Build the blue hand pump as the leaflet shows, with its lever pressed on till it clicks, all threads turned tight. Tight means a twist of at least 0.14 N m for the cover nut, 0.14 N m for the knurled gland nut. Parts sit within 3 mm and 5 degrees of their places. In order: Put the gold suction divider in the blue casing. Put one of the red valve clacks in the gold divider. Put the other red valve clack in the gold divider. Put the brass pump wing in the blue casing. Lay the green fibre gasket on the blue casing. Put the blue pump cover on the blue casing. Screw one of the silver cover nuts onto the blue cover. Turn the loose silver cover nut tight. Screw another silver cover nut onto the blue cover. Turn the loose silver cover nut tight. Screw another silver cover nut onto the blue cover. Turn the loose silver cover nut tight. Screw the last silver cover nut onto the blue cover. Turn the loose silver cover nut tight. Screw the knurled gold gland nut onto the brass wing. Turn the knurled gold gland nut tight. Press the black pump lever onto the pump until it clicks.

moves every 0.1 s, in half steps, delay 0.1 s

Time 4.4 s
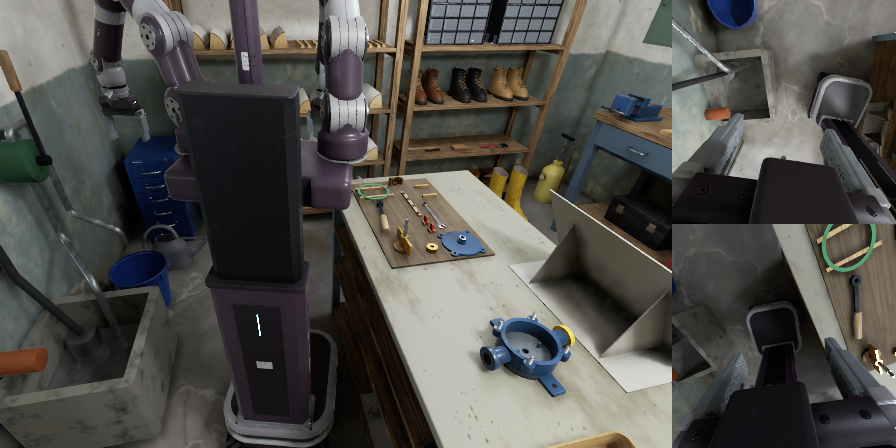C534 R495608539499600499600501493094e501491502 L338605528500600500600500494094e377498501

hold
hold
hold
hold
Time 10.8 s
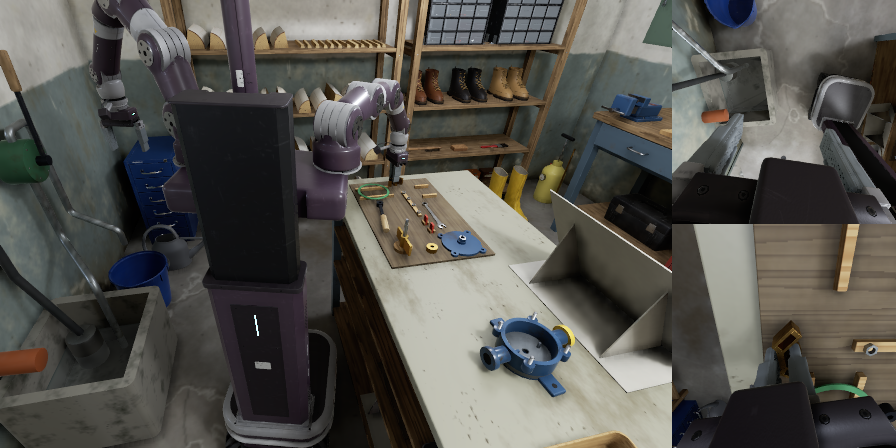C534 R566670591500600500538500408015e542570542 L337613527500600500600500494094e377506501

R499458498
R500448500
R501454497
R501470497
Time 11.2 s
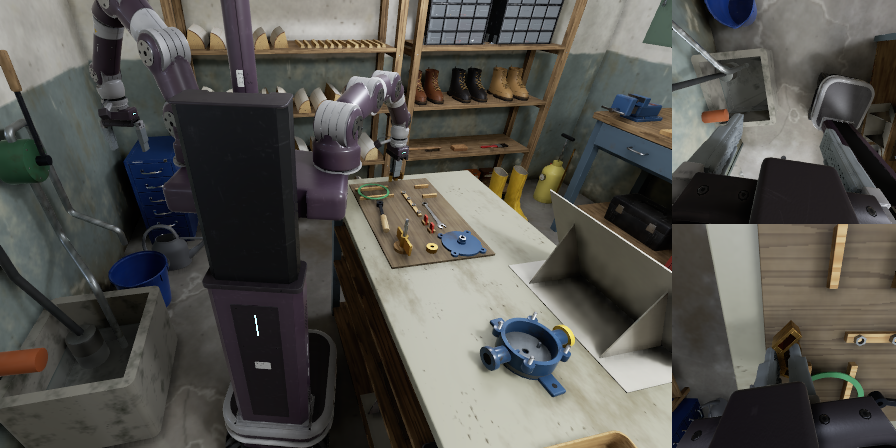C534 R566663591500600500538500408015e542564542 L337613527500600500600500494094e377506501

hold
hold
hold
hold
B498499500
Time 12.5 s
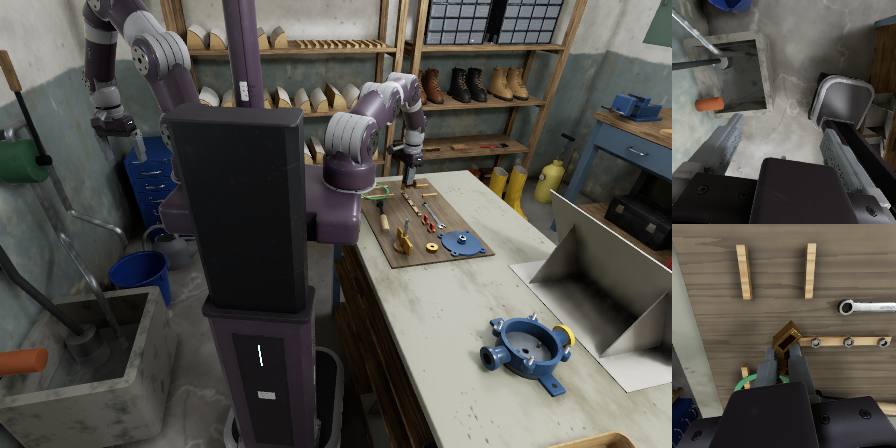C534 R576660564499600500537501407015e550561517 L345612503500600501600500493094e384506478

hold
hold
hold
hold
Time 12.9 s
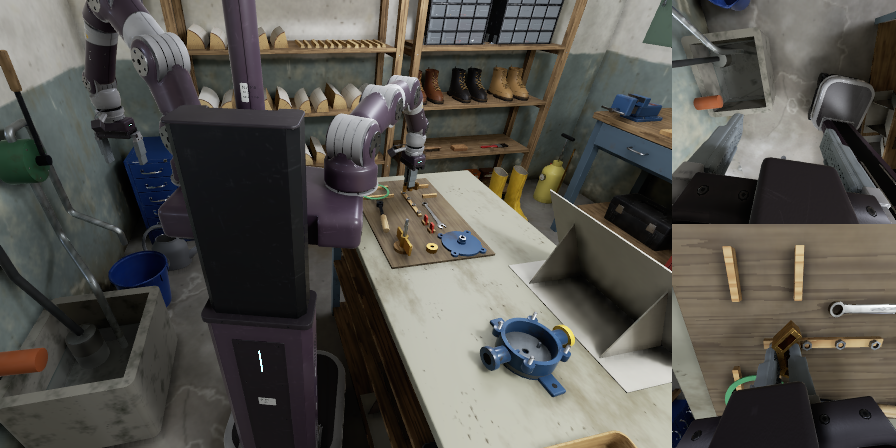C534 R576661563500600500537500407015e551562514 L346613503500600500600500493094e385506476

hold
hold
hold
hold
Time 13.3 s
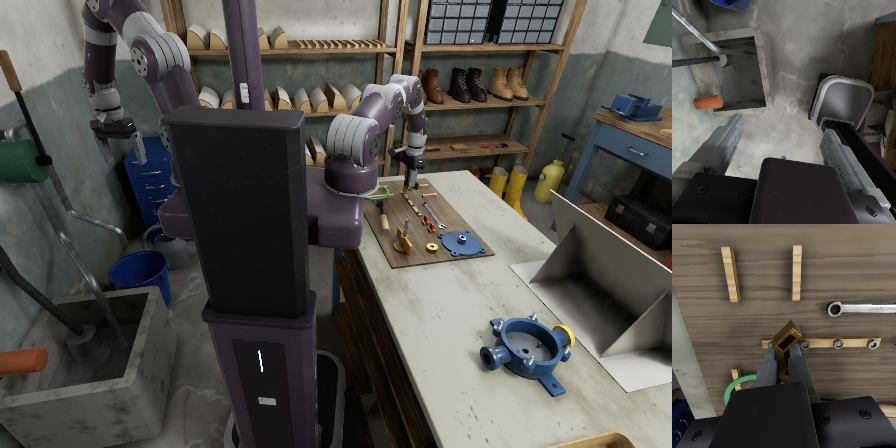C534 R576661563500600500537500407015e551561514 L346613502500600500600500493094e385506476

hold
hold
R508494470500494500500
R516492441500486500500
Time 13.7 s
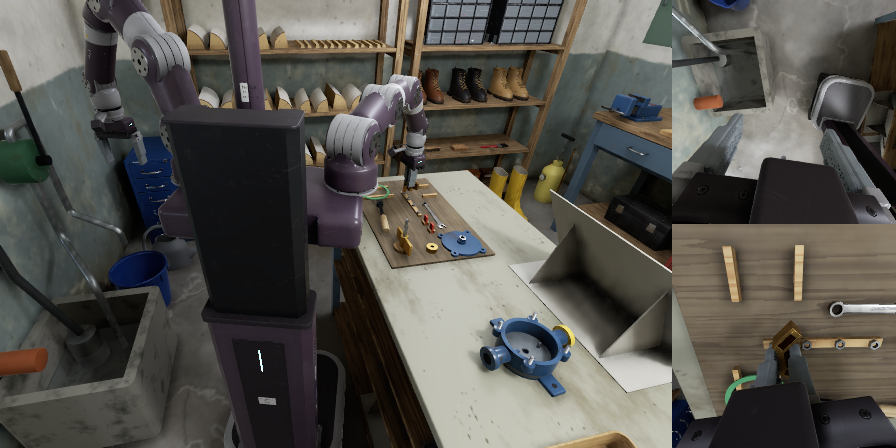C534 R576661563500600500537500407015e551561514 L346613503500600500600500493094e385506476

R528490407500478500500
R536486384500472500500
R539484370498470501500
R539484365498468501500
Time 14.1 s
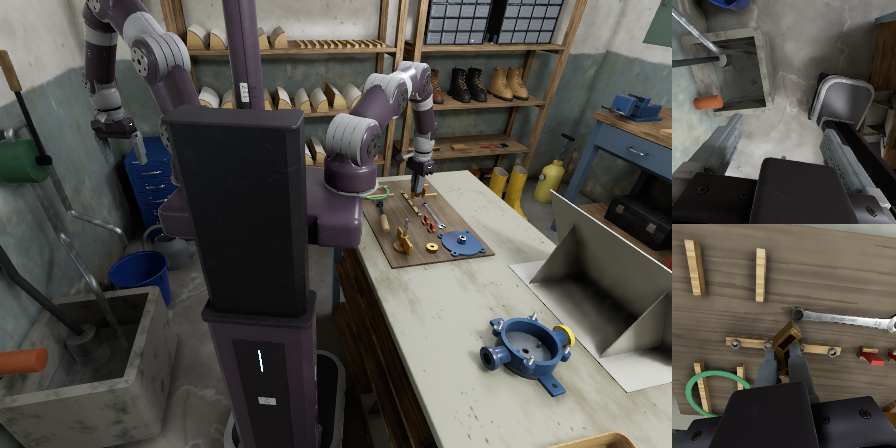C534 R582660546500600501550501413015e557550507 L346613503500600500600500493094e385506476

R541486364497468499500
R539486365497468499500
R540484367497468499500
R541484364497468499500
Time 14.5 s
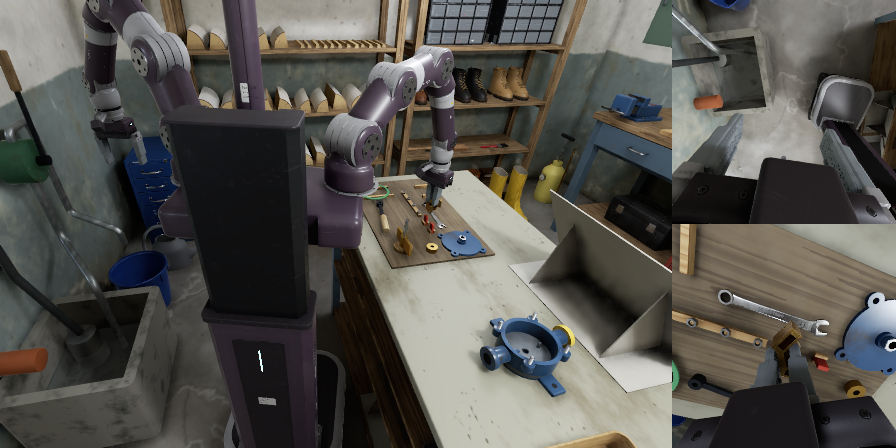C534 R590657519500600501568501427015e565540493 L346613503500600500600500493094e385506476

R541484364497468499500
R538486364497468499500
R538486364497468499500
R535486363496468500500
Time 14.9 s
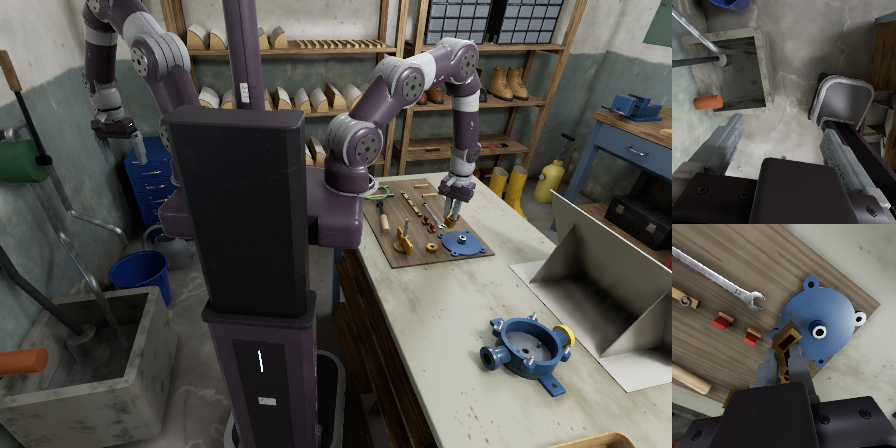C534 R598654491500600501583501445015e573534476 L346613503500600500600500493094e385506476

R535484363497468499500
R532484362497468499500
R531486361497468499500
R530486362497468499500
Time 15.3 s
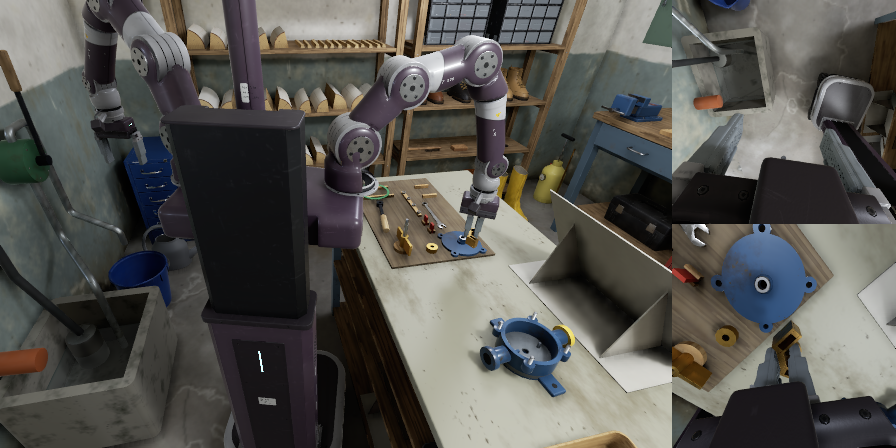C534 R606651464500600501594500466015e578531457 L346613503500600500600500493094e385506476

R530484362497468499500
R530484362497468499500
R525486362497468502500
R524486360497468502500
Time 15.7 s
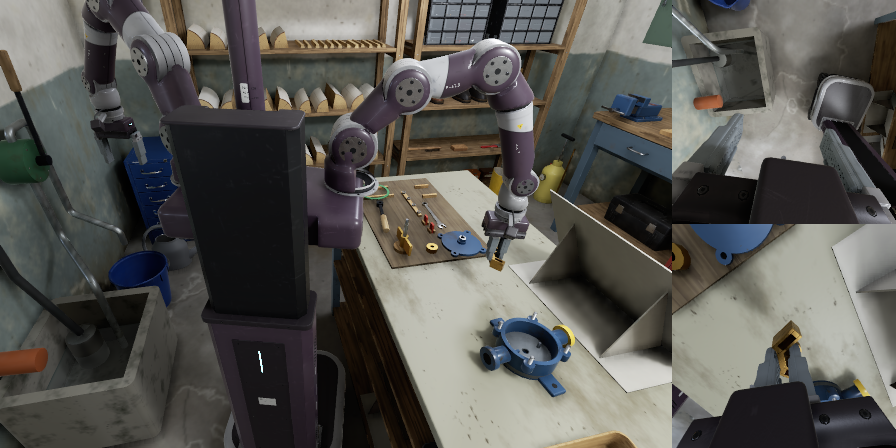C534 R612649436500600501599500488015e579530438 L346613502500600500600500493094e385506476

R524484360497468499500
R525484362497468499500
R524486365497468499500
R522490373497470499500
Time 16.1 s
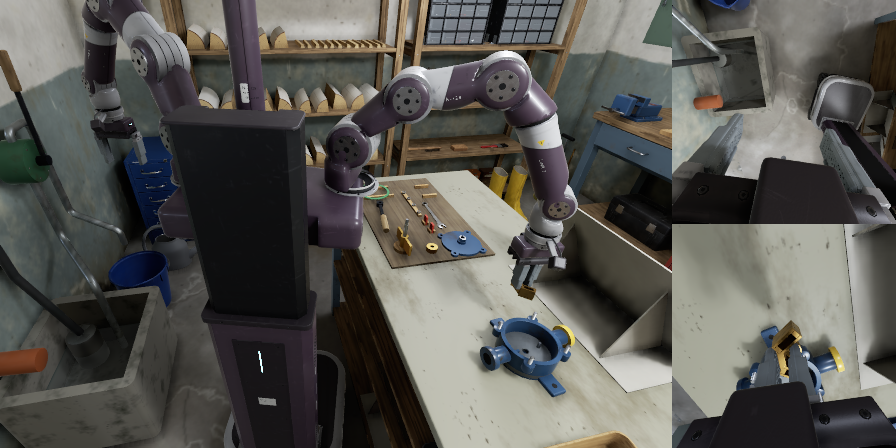C534 R617646407499600501599501512015e578534421 L346613502500600500600500493094e385506476

R517508399497478499500
R510528431497486499500
R506542464499492498500
R505544485499496498500
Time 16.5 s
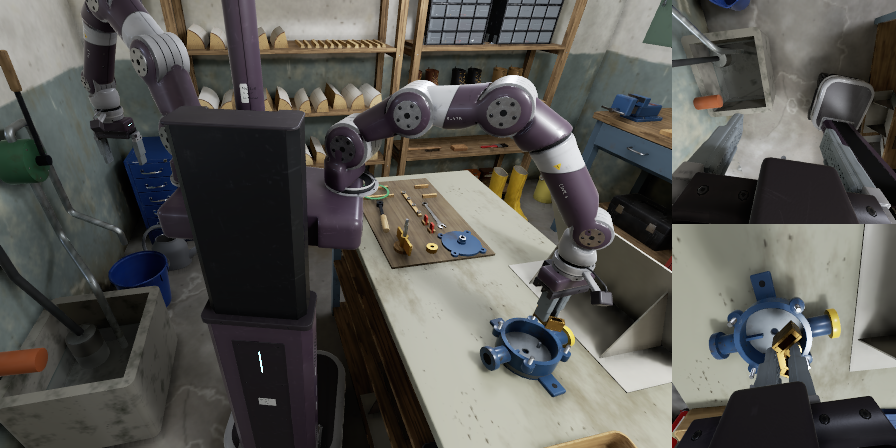C534 R621648386499600500596501528015e578542409 L346613502500600500600500493094e385506476

R502528496
hold
hold
hold
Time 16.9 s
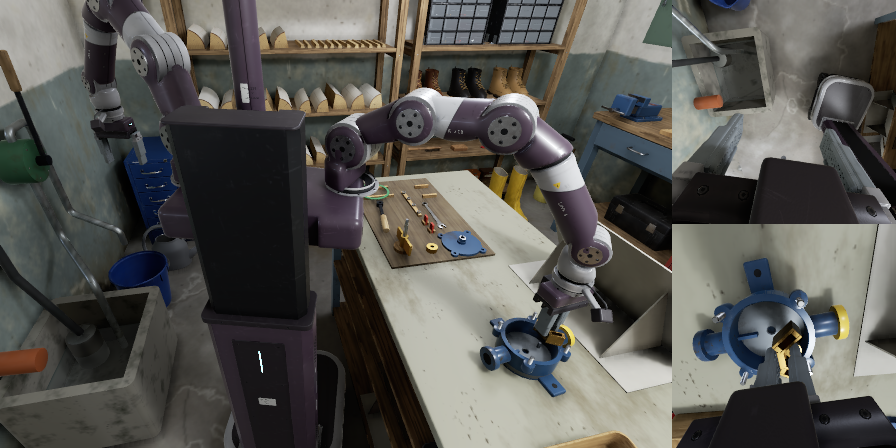C534 R621655384500600500596500530015e579547407 L346613502500600500600500493094e385506476

R500508507
R501520513
R500528512
R501526506
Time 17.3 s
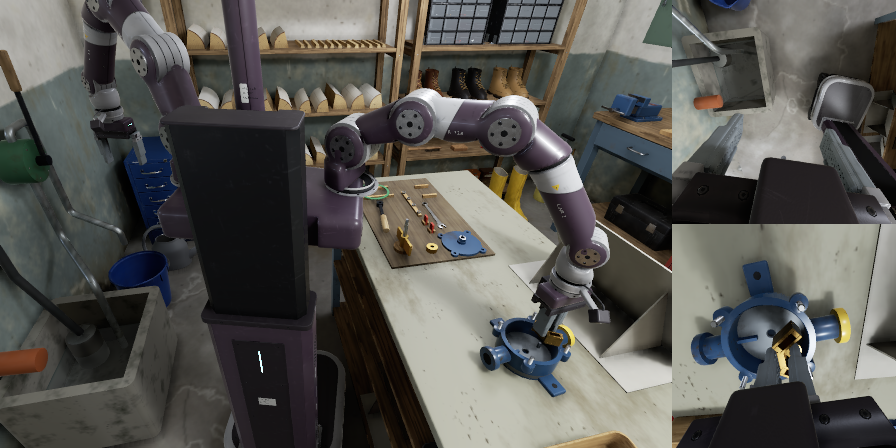C534 R621657385500600500596500530015e580549408 L346613502500600500600500493094e385506476

R499526503
R499524503
R501520502
R501514502
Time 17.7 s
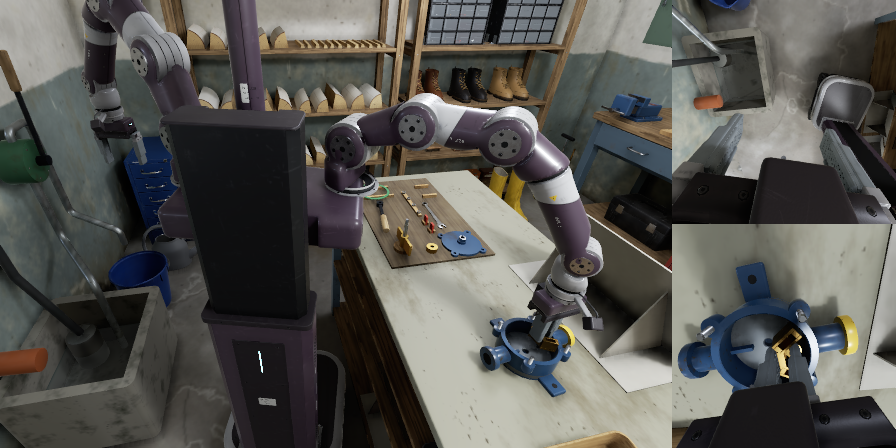C534 R622663386500600500596500530015e581554407 L346613502500600500600500493094e385506476

R500512500
R498514501
R498516501
R498514501
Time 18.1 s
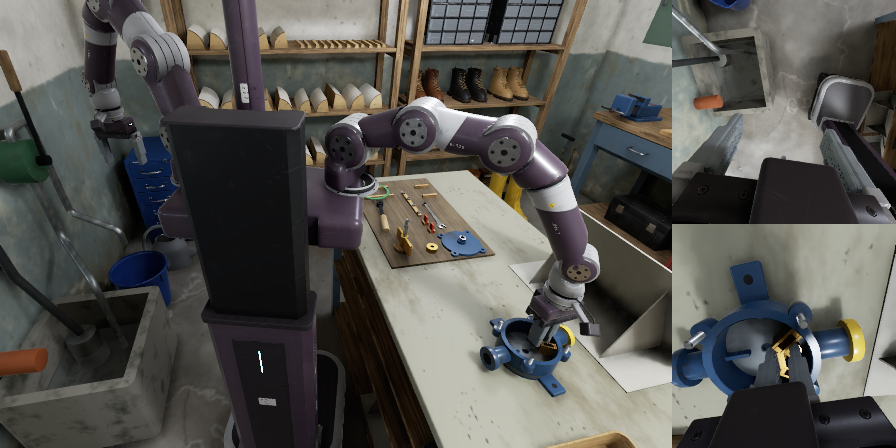C534 R622667386500600500596500530015e581557407 L346613502500600500600500493094e385506476

hold
hold
hold
hold
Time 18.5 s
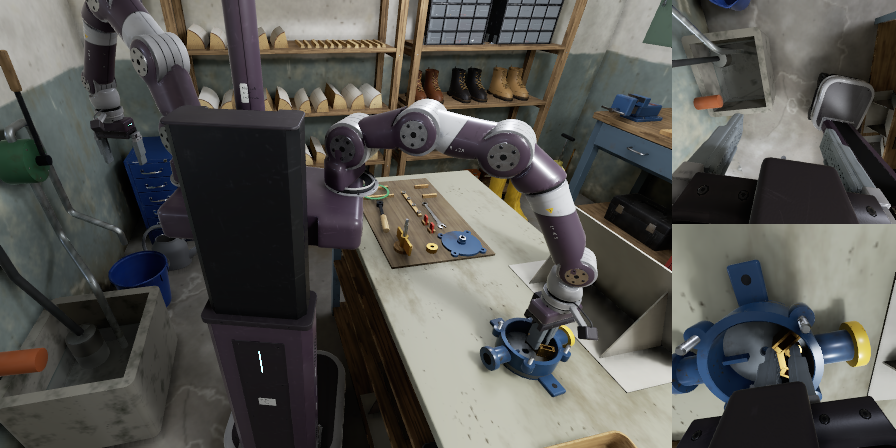C534 R622669386500600500596500530015e582559407 L346613502500600500600500493094e385506476

R498500504
R496500505
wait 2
R496500505498500501510
R496500505500500500506
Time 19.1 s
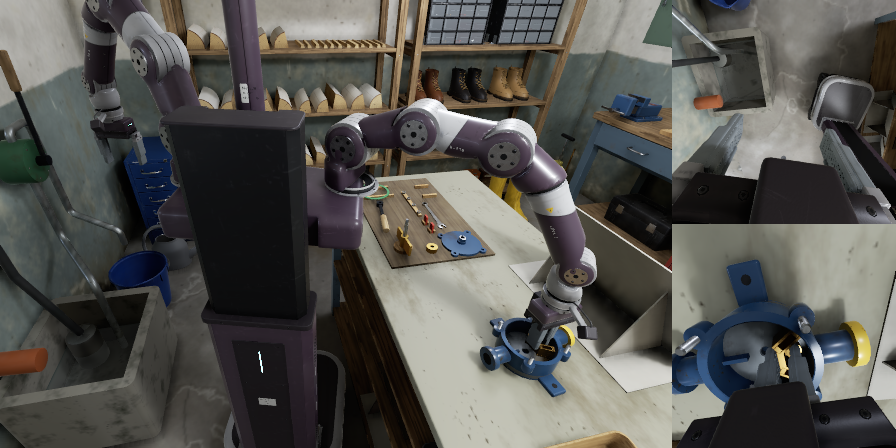C534 R622669386500600500596500529015e582558407 L346613502500600500600500493094e385506476

hold
hold
hold
hold
R498486504
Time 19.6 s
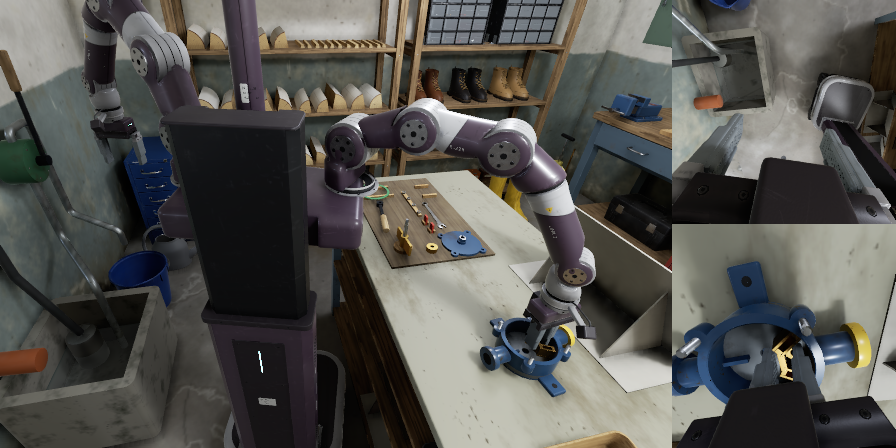C534 R622669386501600500596499529021e582558407 L346613502500600500600500493094e385506476

R498468504
R498444504
R496426509
R492422537
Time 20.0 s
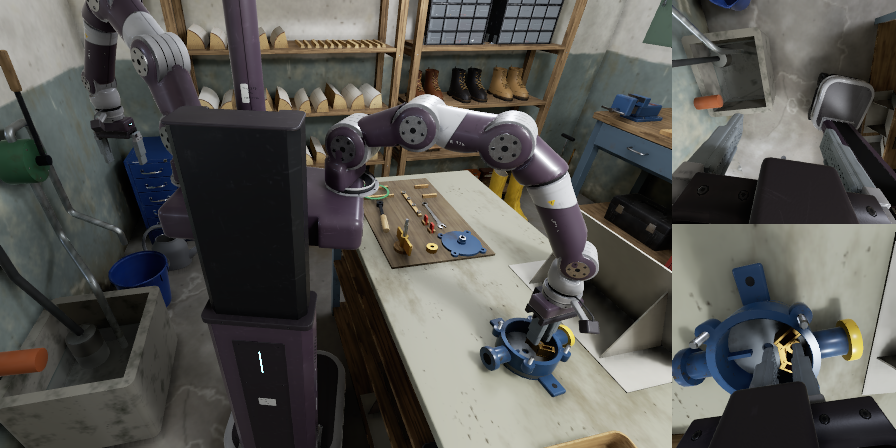C534 R622663386500600500596500529021e581553408 L346613502500600500600500493094e385506476

R488432570
R484458602501502502500
R479484622
R476500633501502502500
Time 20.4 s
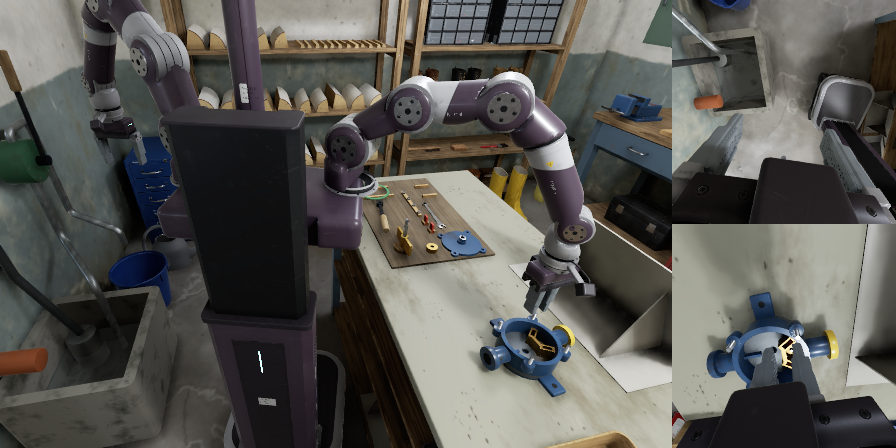C534 R620651396501600500596499529021e579539416 L346613502500600500600500493094e385506476

R475502634501502502500
R475500634
R476500633502502499500
R476502633502504499500
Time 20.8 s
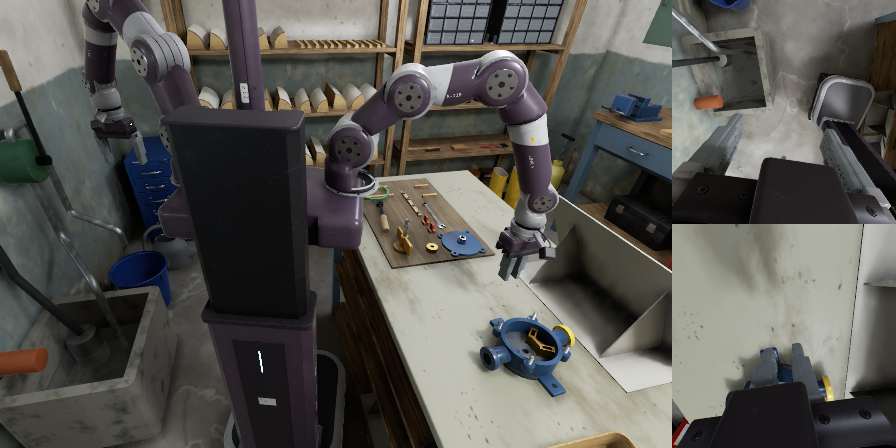C534 R615651422500600499596500527021e579533432 L346613502500600500600500493094e385506476

R475502634
R474502632503502501500
R472500633503502501500e495494586 Le500502500
R465502630503504501500
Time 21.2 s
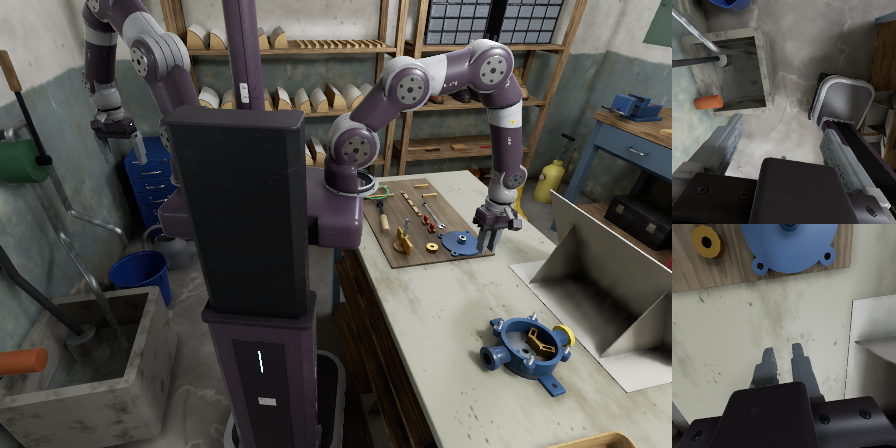C534 R609651453500600499597500525021e578531450 L346613503500600500600500493094e385506476

R459502627
R448502624503502501500
R441500621503502501500
R440504615
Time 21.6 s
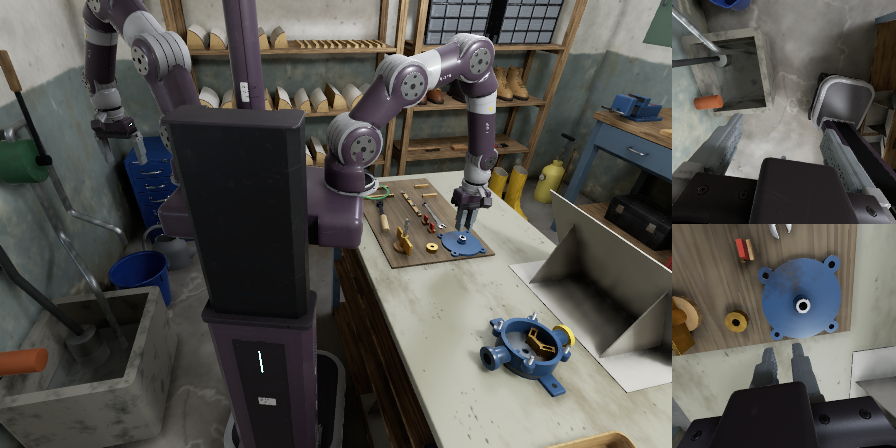C534 R602652476500600499597500523021e574530468 L346613503500600500600500493094e385506476

R441510605503502501500
R454524579
R470538551
R485544525
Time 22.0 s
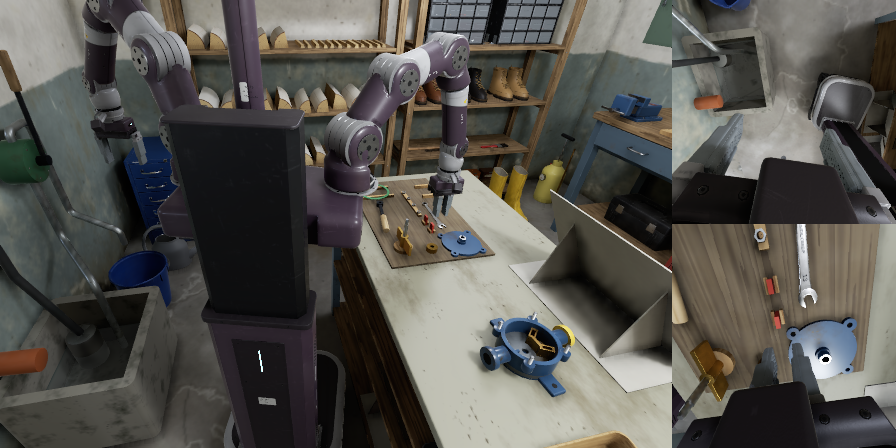C534 R589654499500600499598500522021e567533483 L346613503500600500600500493094e385506476

R494544510
R499528503
hold
hold
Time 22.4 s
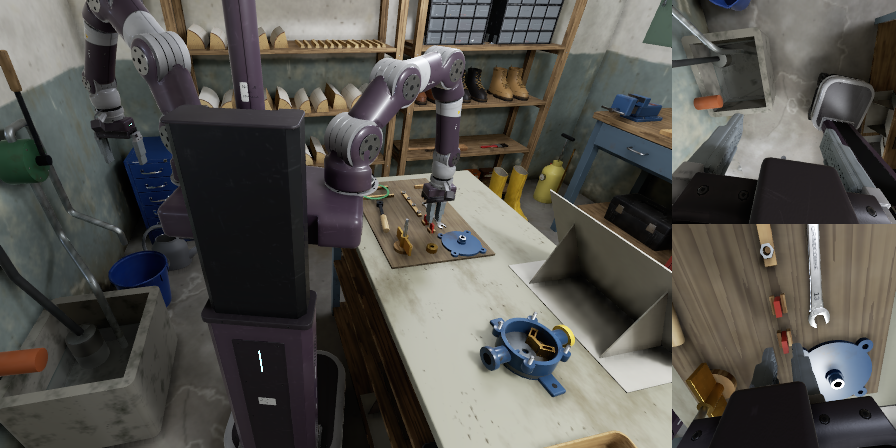C534 R587663503499600499598501522021e568540488 L346613503500600500600500493094e385506476

hold
R499498498
hold
R500498496
hold
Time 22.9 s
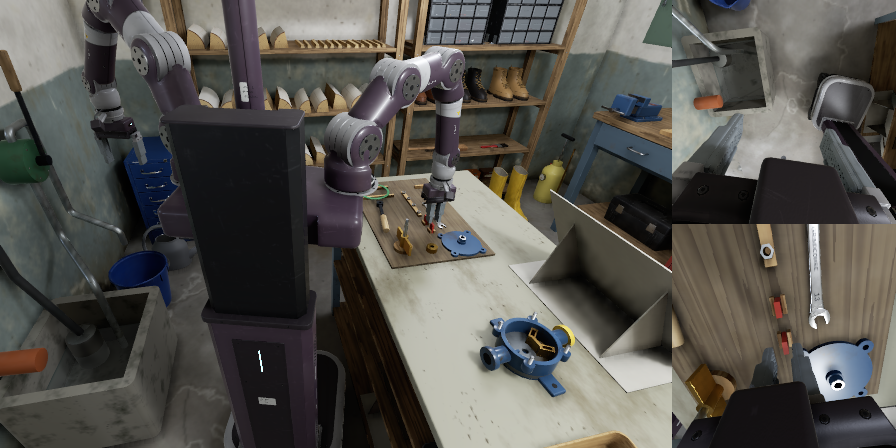C534 R587663503500600500598500522021e568540487 L346613503500600500600500493094e385506476

R501498497
hold
hold
R501510497502502499493
R502520496502504499500
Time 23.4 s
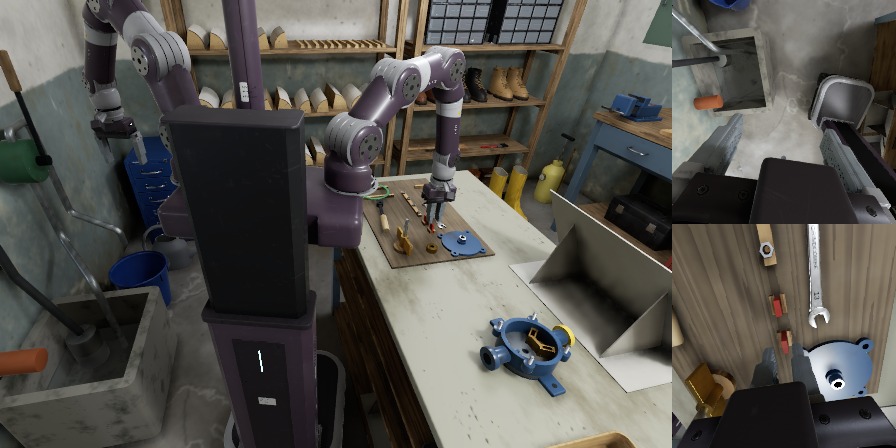C534 R587662502500600500598500522021e569540487 L346613503500600500600500493094e385506476

R502526496
R501526497
R499516498
hold
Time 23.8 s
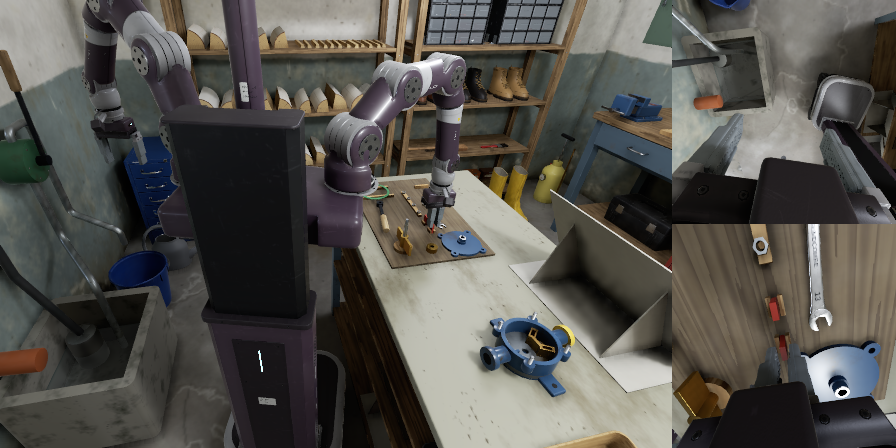C534 R587667502500600500598500520014e570544488 L346613503500600500600500493094e385506476

hold
hold
R499500498500500500486
hold
hold
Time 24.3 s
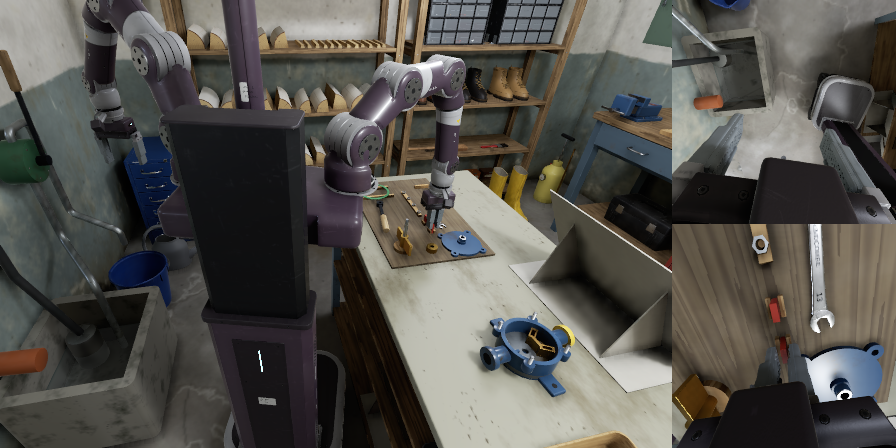C534 R587668502500600500598500520011e570545488 L346613503500600500600500493094e385506476

hold
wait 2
R502480499
R501462497
R504444491500502500500
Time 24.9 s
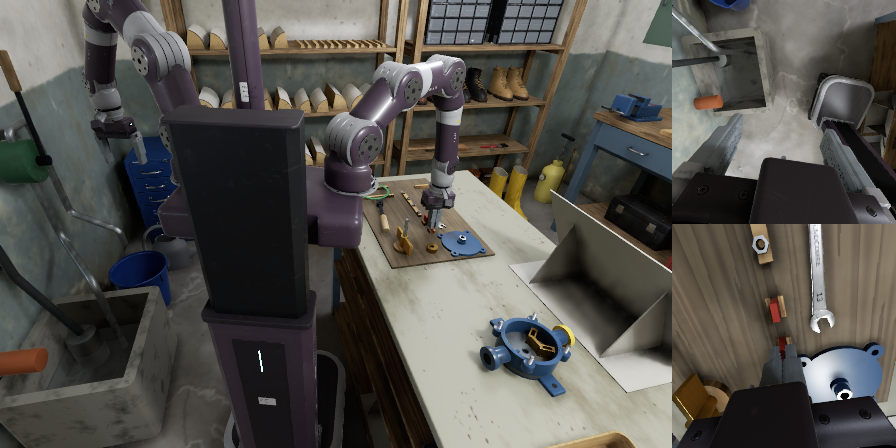C534 R587667502500600500598500520005e570544488 L346613503500600500600500493094e385506476

R511436479500504500500
R529444448500512500500
R548460416498520501500
R558476394498524501500
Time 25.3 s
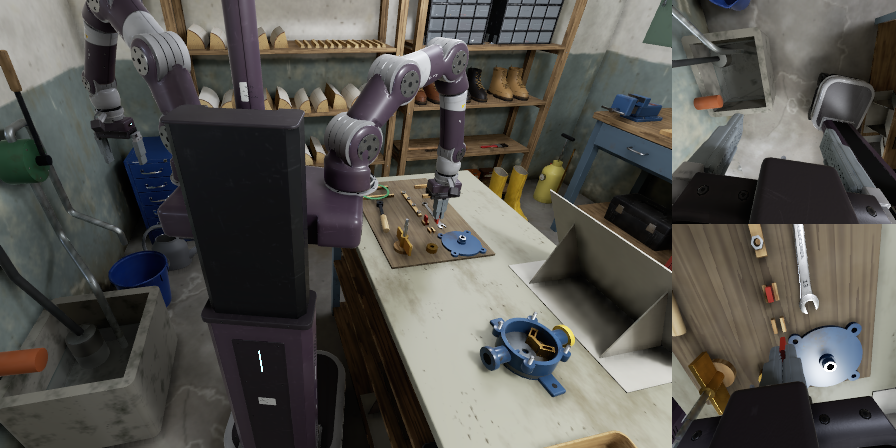C534 R590655497501600501599499516005e569534482 L346613503500600500600500493094e385506476

R563486386498526501500
R557490380498526501500
R550490377499528498500
R539488374499528498500
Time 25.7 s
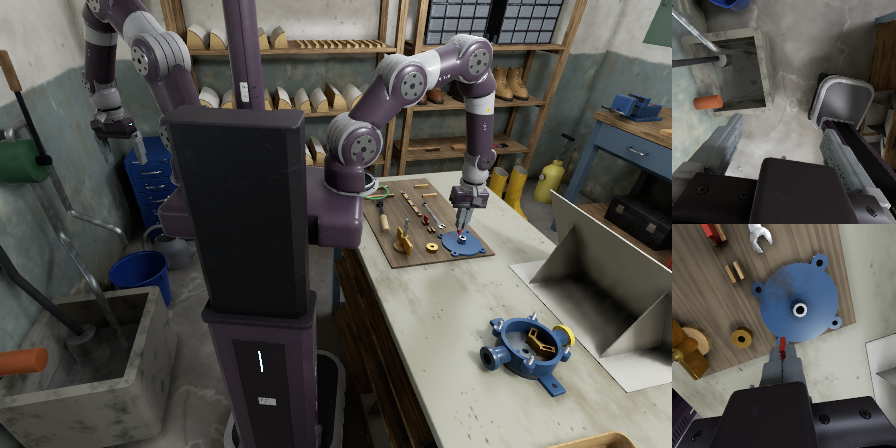C534 R602652475499600501600501498005e576531465 L346613503500600500600500493094e385506476

R531488372497528499500
R526490371497526499500
R524490372497526499500
R521490371497526499500
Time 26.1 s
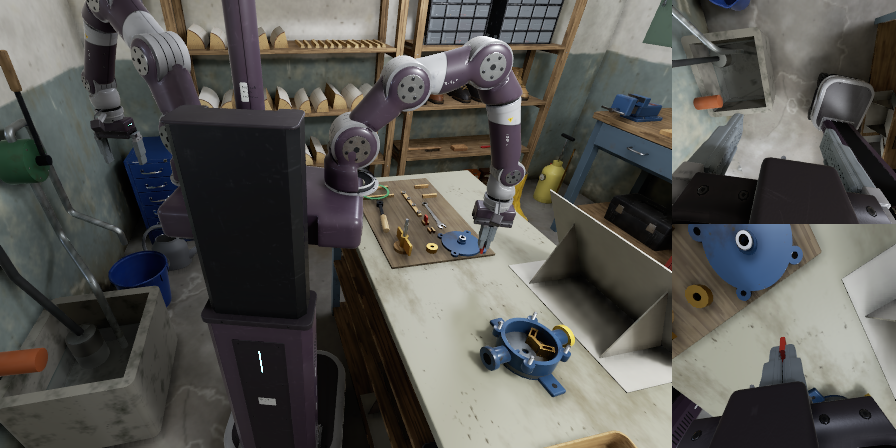C534 R609650449500600501598500479005e579530447 L346613503500600500600500493094e385506476

R521488371497528499500
R521490371498528501500
R521490371498528501500
R521490371497526499500
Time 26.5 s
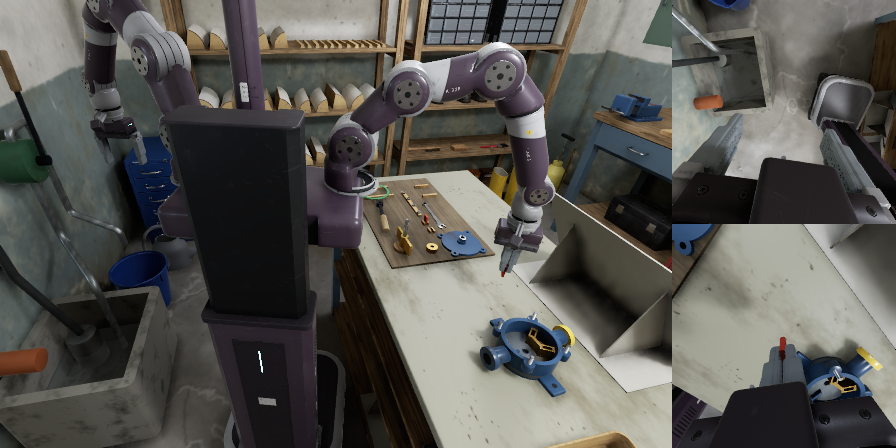C534 R613648427500600501593500462005e578531430 L346613502500600500600500493094e385506476

R522490373497526499500
R519498387499524498500
R516510409504520495500
R512530442509514492500
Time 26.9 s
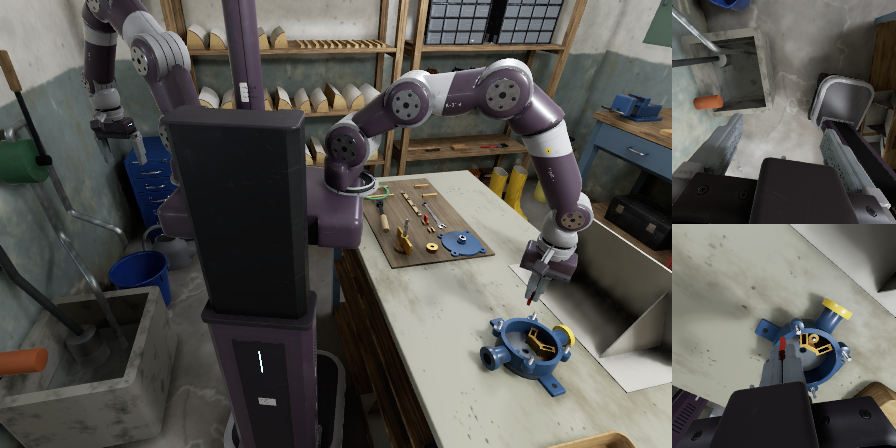C534 R619646398500600502583501444005e577536415 L346613502500600500600500493094e385506476

R509542469512508488500
R506548490513502487500
R503542501513500487500
R501526502
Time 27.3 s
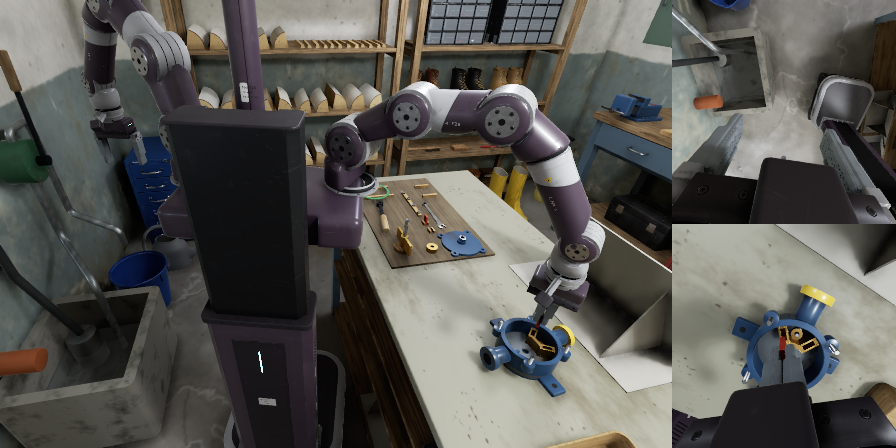C534 R621654390507599510579501439005e577545407 L346613502500600500600500493094e385506476

hold
R499500503
hold
hold
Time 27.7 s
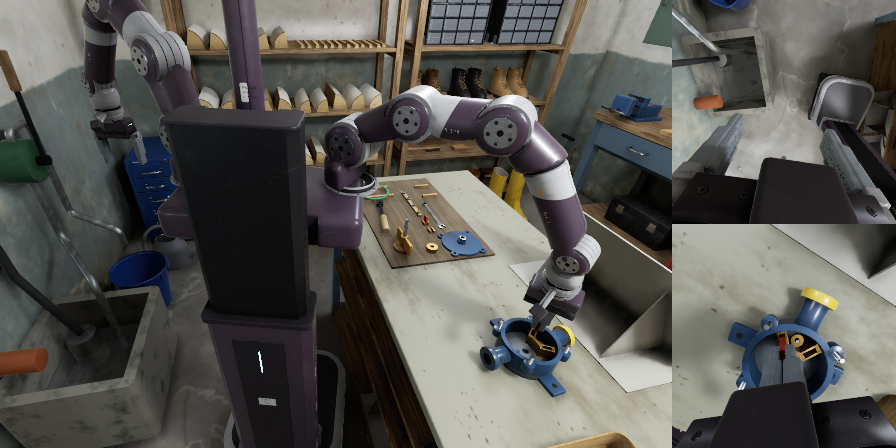C534 R621657390510599513579500439005e577548405 L346613502500600500600500493094e385506476

hold
R499500503
R499500505502500499500
hold
hold
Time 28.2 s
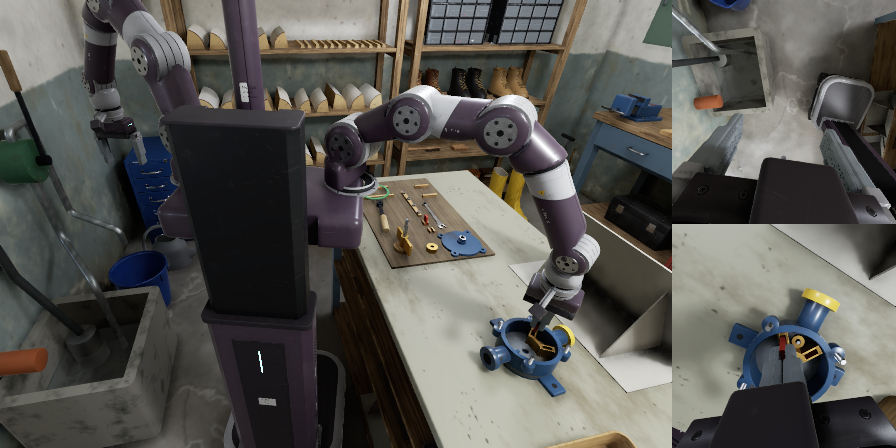C534 R621658390510598514579500439005e577548405 L346613502500600500600500493094e385506476

hold
R498502501500502500500
R498508501
R498510501498502501500
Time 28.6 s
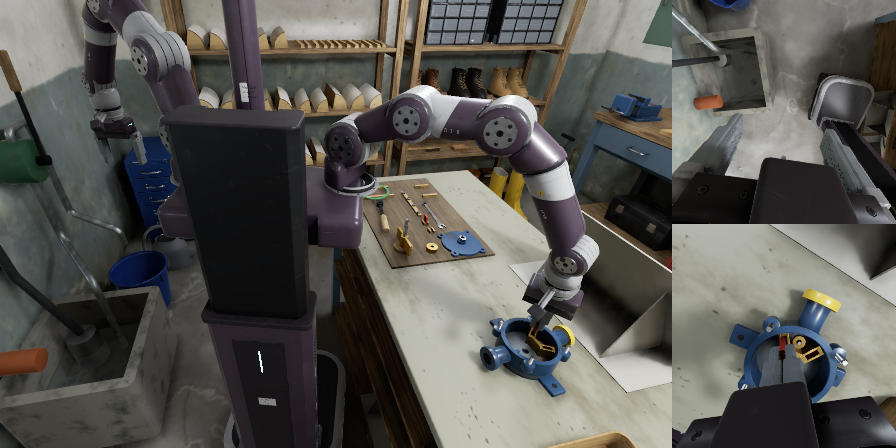C534 R621658391511598514579500438005e577548405 L346613502500600500600500493094e385506476

R500508500
R499504498
R496502498
R496502498
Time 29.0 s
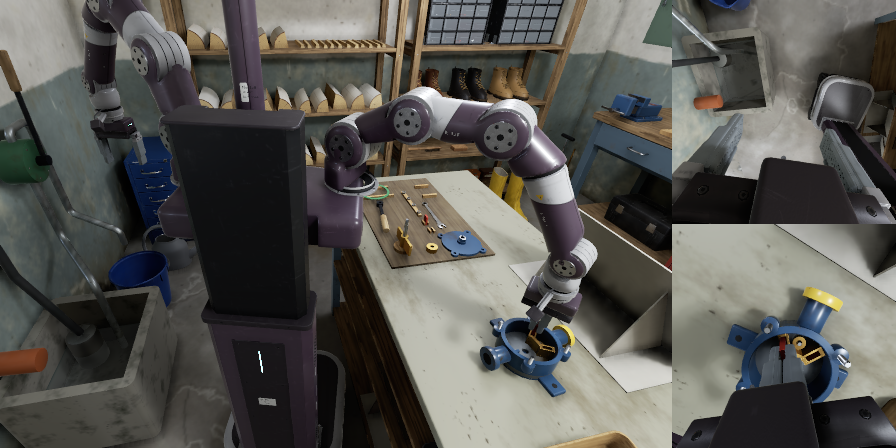C534 R621660390510599513578500438005e577549405 L346613502500600500600500493094e385506476

R497504499497500502500
R500510504489500509500
R505514509480500514500
R505516509480500514500
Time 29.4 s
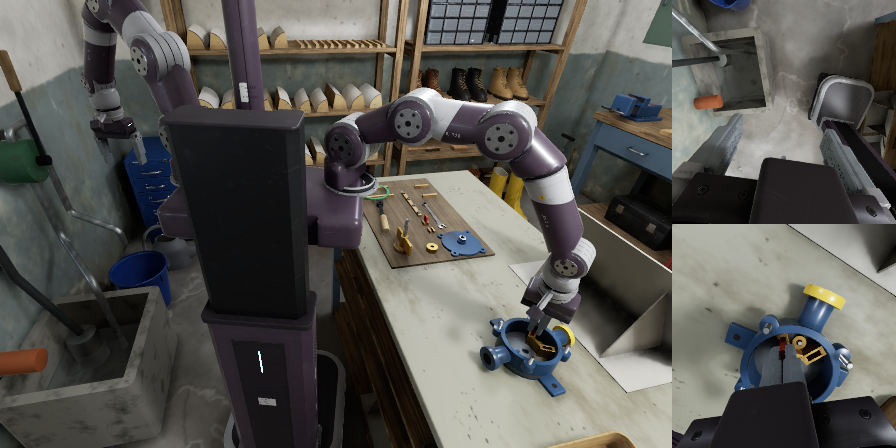C534 R621662390506599509578500438005e578550406 L346613502500600500600500493094e385506476

R503514505486500511500
R499514503
R500510500
hold
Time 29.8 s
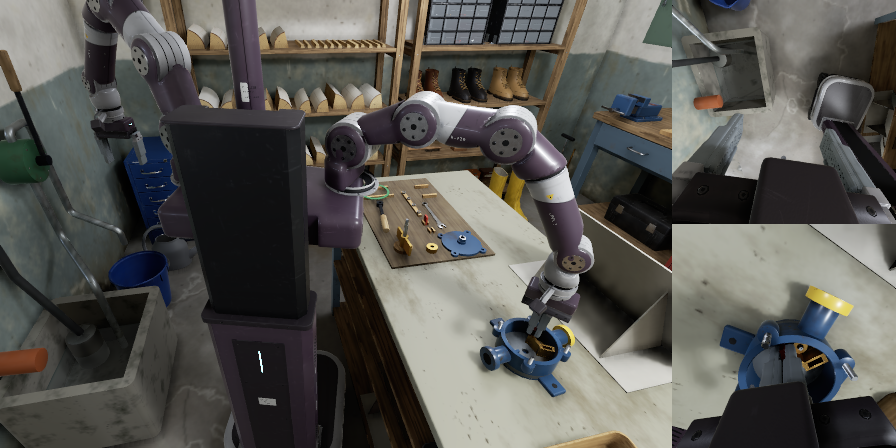C534 R621665391500600500578500438005e582553410 L346613502500600500600500493094e385506476

hold
hold
R499498503500500500510
R499498503500500500508
hold
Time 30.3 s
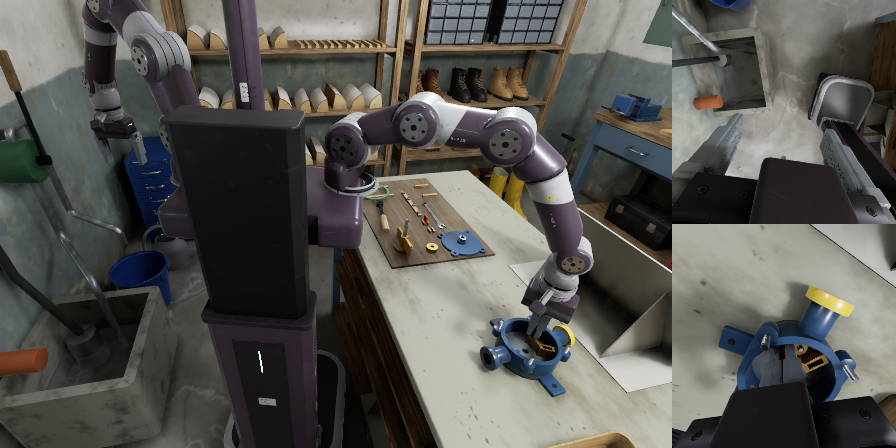C534 R621665391500600500578500438014e582554410 L346613502500600500600500493094e385506476

hold
hold
hold
R498486501
R498468501
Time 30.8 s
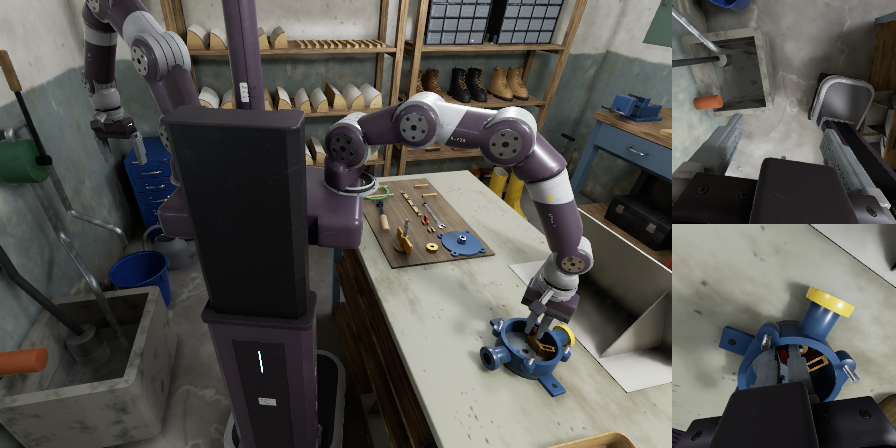C534 R621665391500600500578500438013e582554410 L346613502500600500600500493094e385506476

R497446506
R495432519500496500500
R488442558500488500500
R481460597500482500500
